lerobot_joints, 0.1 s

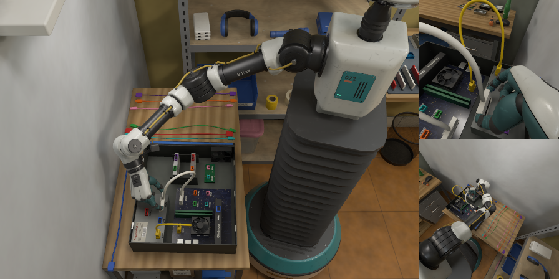R joints 7 60 63 105 -71 -38, 380 -525 115, -11 47 -87, 97 23 0, 29, tips 17 17 124, 17 77 126, 6 45 63, -10 43 56, -22 41 51. Torso joints 445. Base. Camera 869 -213 1215, -57 -16 -81, -26 96 0
{"j1.pos": 7.4, "j2.pos": 59.7, "j3.pos": 62.5, "j4.pos": 104.7, "j5.pos": -70.7, "j6.pos": -38.0, "grip.pos": 31, "thumb_x.pos": 16.8, "thumb_y.pos": 16.7, "thumb_z.pos": 124.4, "index_x.pos": 16.7, "index_y.pos": 77.1, "index_z.pos": 125.6, "middle_x.pos": 6.5, "middle_y.pos": 44.9, "middle_z.pos": 62.8, "ring_x.pos": -10.2, "ring_y.pos": 43.4, "ring_z.pos": 55.7, "little_x.pos": -21.7, "little_y.pos": 41.4, "little_z.pos": 51.1, "t1.pos": 445.5, "forward.pos": 0.0, "left.pos": 0.0, "turn_left.pos": 0.0}

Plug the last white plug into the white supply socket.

{"j1.pos": 7.4, "j2.pos": 59.5, "j3.pos": 62.2, "j4.pos": 104.5, "j5.pos": -70.7, "j6.pos": -38.3, "grip.pos": 14, "thumb_x.pos": 19.9, "thumb_y.pos": 49.9, "thumb_z.pos": 115.3, "index_x.pos": 19.4, "index_y.pos": 43.6, "index_z.pos": 115.3, "middle_x.pos": 6.5, "middle_y.pos": 44.7, "middle_z.pos": 62.9, "ring_x.pos": -10.3, "ring_y.pos": 43.7, "ring_z.pos": 55.4, "little_x.pos": -21.0, "little_y.pos": 40.7, "little_z.pos": 51.4, "t1.pos": 445.5, "forward.pos": 0.1, "left.pos": 0.0, "turn_left.pos": 0.0}
